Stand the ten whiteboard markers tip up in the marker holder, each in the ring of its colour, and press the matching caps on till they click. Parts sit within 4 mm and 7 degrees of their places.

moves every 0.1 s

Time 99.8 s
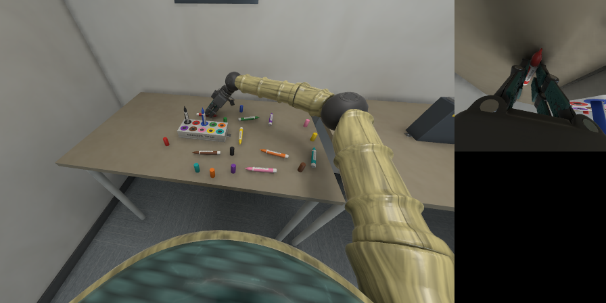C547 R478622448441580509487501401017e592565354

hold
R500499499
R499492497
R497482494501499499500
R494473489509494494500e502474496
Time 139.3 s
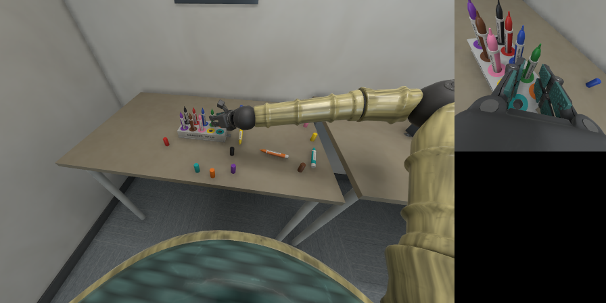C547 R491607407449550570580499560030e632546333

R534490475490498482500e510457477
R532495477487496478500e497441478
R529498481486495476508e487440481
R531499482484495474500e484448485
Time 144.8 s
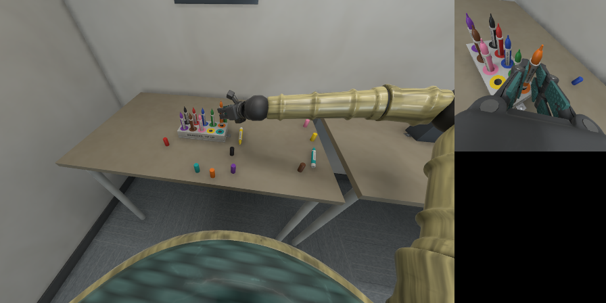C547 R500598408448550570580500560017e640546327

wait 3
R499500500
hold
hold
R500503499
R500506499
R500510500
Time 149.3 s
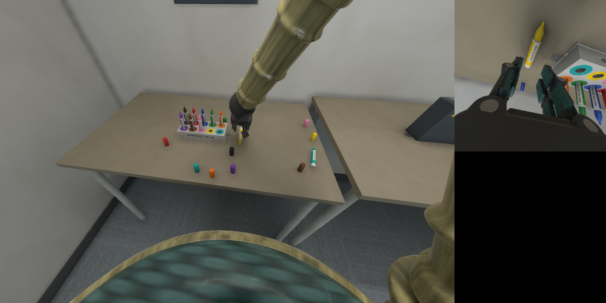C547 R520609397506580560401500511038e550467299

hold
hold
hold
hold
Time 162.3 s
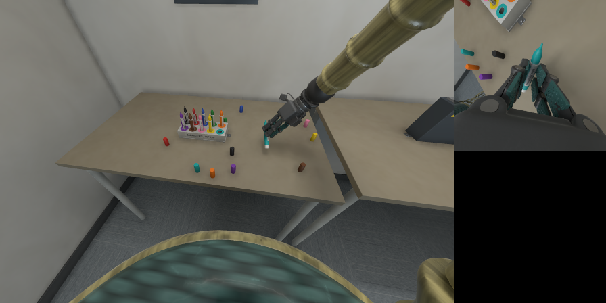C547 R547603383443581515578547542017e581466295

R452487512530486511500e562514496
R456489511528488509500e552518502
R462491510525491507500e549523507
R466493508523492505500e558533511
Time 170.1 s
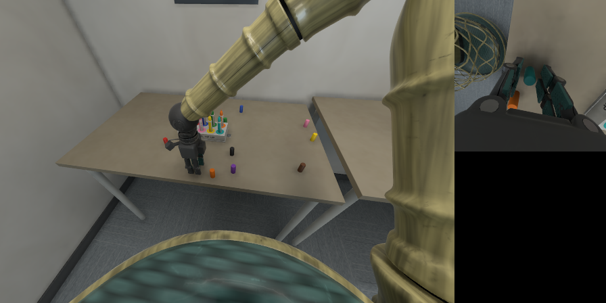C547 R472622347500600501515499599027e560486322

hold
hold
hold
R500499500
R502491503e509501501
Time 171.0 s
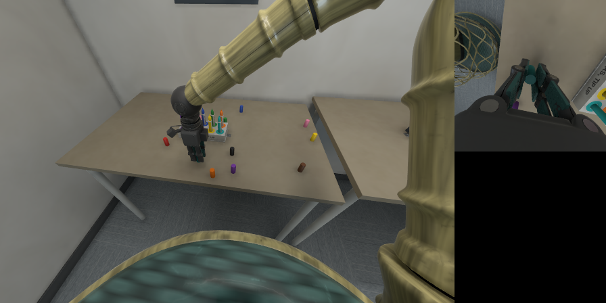C547 R476610355500600501515499599017e570485321

R519462545
R519464547e523506502
R520465548
R521467550
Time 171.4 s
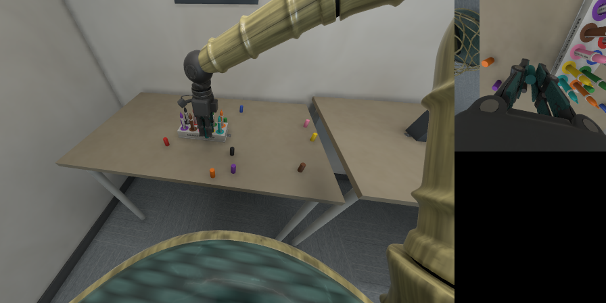C547 R484594375500600501515499599017e580487321

R520470549
R518477545e507511508
R516486540
R512497529
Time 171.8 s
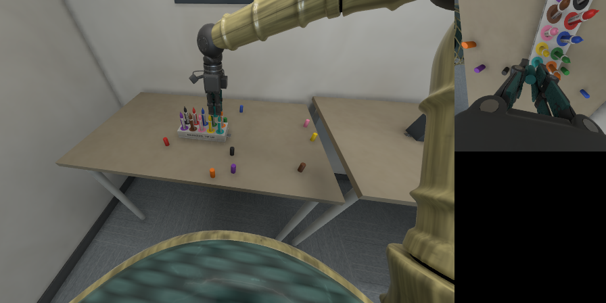C547 R492583395500600500515500599017e584491324

R507505517
R502506507
hold
hold
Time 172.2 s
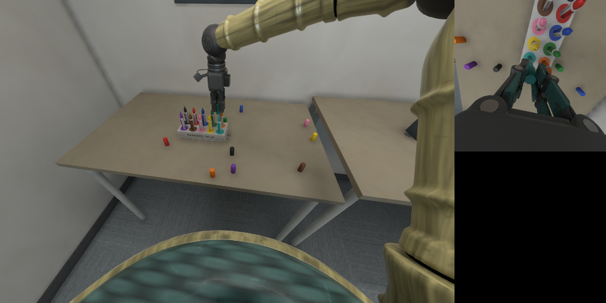C547 R494585399500600501515499599017e583493326

hold
hold
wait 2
R501507499499500499500
R502514499
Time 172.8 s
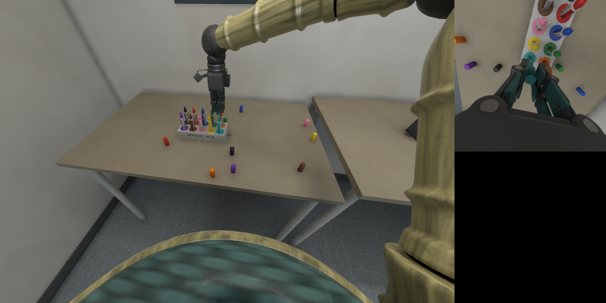C547 R494586399501600501515499599017e583494327

R501517499
R500517499
R499515499
R500513500e501507506
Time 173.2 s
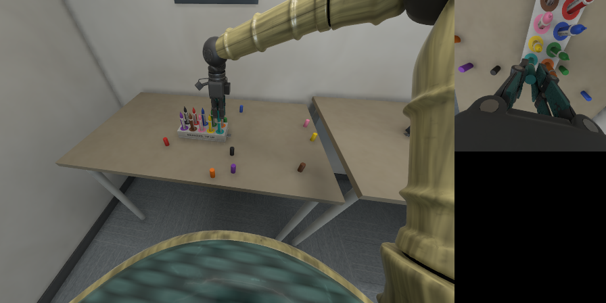C547 R494593399501600500515500599017e582496328

R500510500
R500509500
R500510499
R500512500
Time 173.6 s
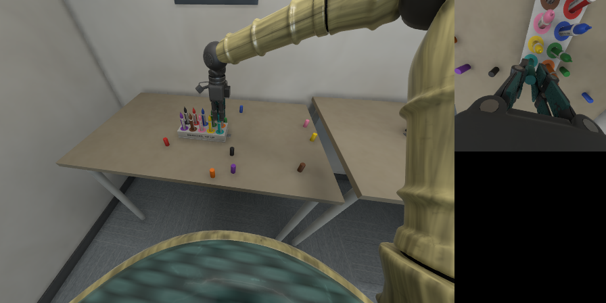C547 R494596399501600501515499599017e583497330

R500513500
R500512500
R500506500
R500499500
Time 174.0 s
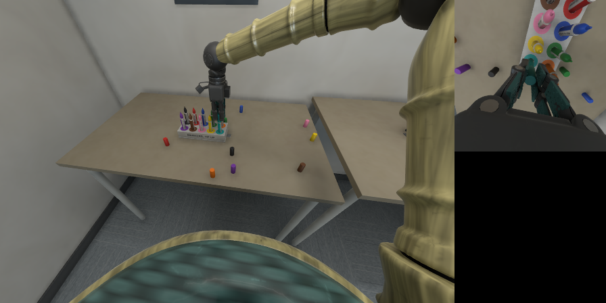C547 R494596399501600501515499599016e583497329

R500493500
R500488499
R500490499
hold
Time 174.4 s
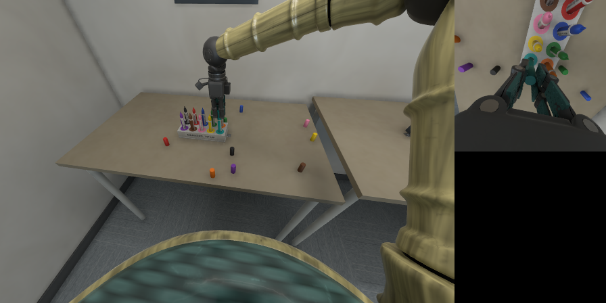C547 R495592399501600501515499599016e583495328

hold
hold
hold
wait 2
R499504500
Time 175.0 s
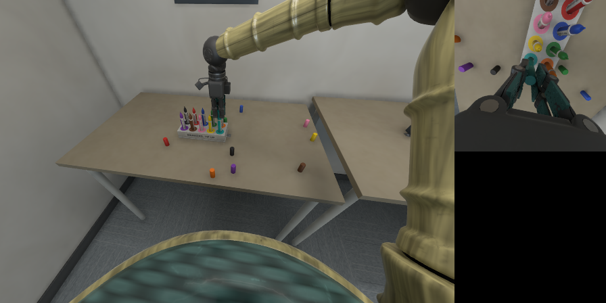C547 R495592399501600500515500599016e583495328

R499508500
R499508500
R500505500
R500505500
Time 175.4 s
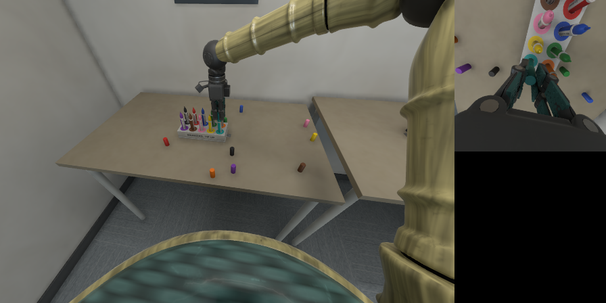C547 R494595399501600500515500599016e582496329

R500508500e502506504
R500511500
R500515500
R500519500
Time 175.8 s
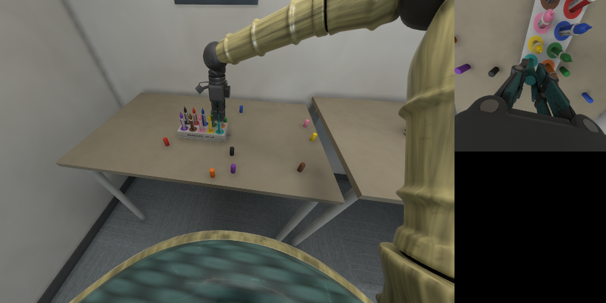C547 R494596400501600501515499599016e582497330

R499522500
R499523500
R500520500
R500504500
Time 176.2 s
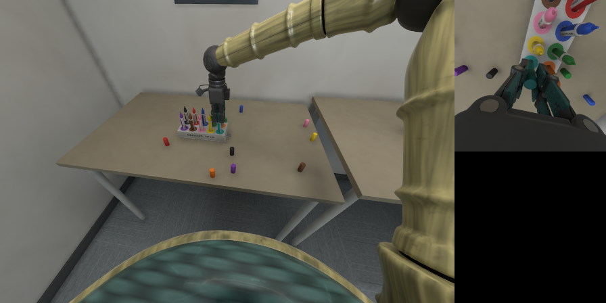C547 R494598399501600501515499599017e582498330

R500492500499500500500
R499483500
R500480500
R500487500
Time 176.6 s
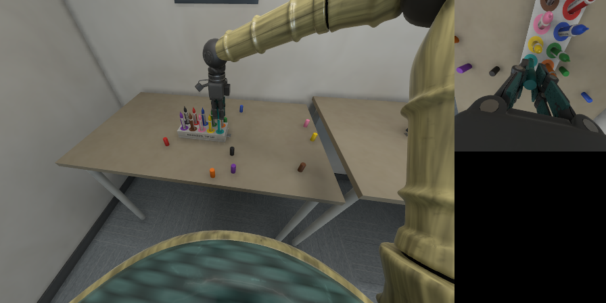C547 R494593399501600500515500599016e582496328

hold
hold
hold
hold
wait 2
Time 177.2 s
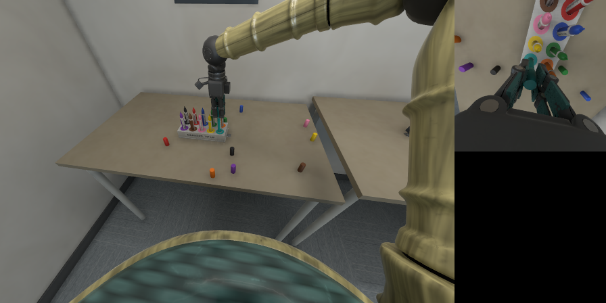C547 R494592399501600500515500599016e582495328

R500510499e502505504
R500519499e501509507
R500519500
R500511500500500500514
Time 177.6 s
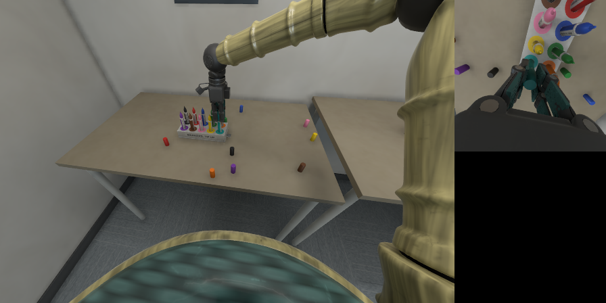C547 R494598399501600500515500599016e582498330

R499504500
hold
R500501500
R500498499
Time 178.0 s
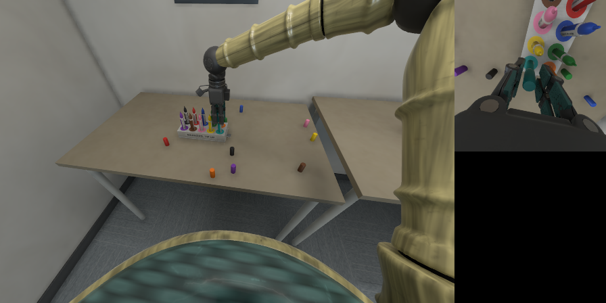C547 R494599399501600500515500599030e582498330

R500489499
R500477499
R501462497
R504452492500499500511e509483484
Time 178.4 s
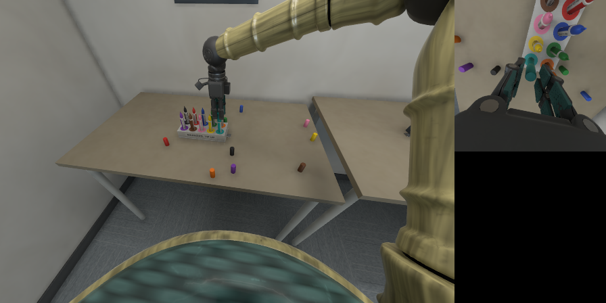C547 R494592399501600500515500599030e583494327

R508460484500496500500
R512479477500493500500
R516507469499486500500
R518528464499481500500e532507495
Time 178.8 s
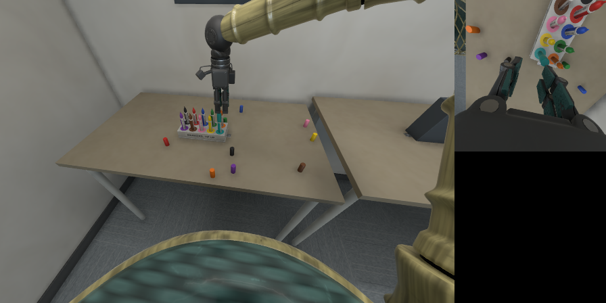C547 R500581389501600501503499600041e592489320

R518544464500478500500e532515501
R516551468500477501500
R513550473499480501500
R510545479499484500500
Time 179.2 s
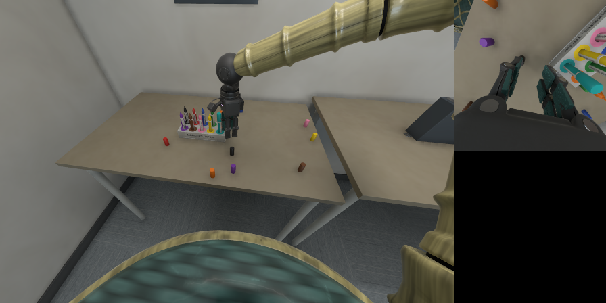C547 R507601375500600501471499596041e603496321

R507534485500491500500e507513508
R504521491500497500500e505509505
R502509496
hold
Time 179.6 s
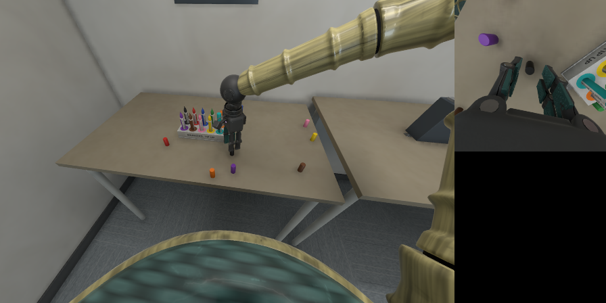C547 R509612371500600501463499593041e605500324

R500500500
hold
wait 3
R499508499
R499516499500501500500
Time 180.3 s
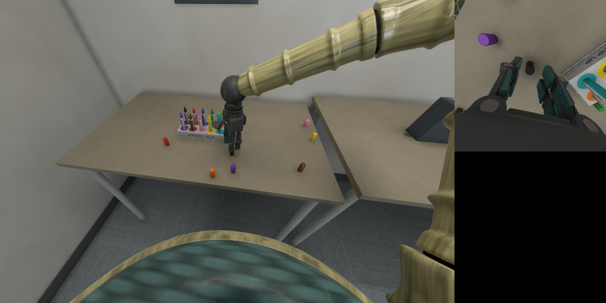C547 R509613371500600501463499593041e605500324

R499520499
R500518500
R500513500
R500508500501500500460
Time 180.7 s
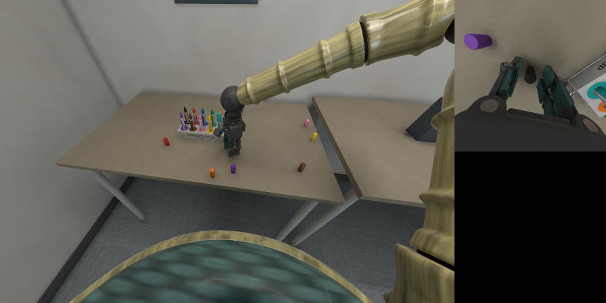C547 R509620371500600500464500593041e603502327

R500504500
hold
R500500500
R499499500
